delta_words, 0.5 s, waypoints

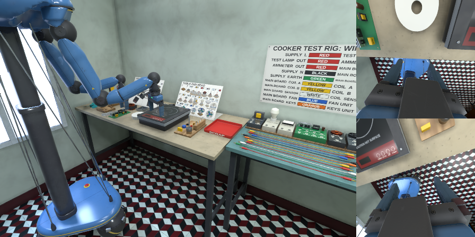R -150 413 1130, -2 99 16, 70 13 -70, 94. L -444 473 1412, 0 100 0, 71 0 -70, 68. Base. Camera 612, -1 38 92, 100 2 0

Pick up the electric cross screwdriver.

R right 1 L right 1 B492559432
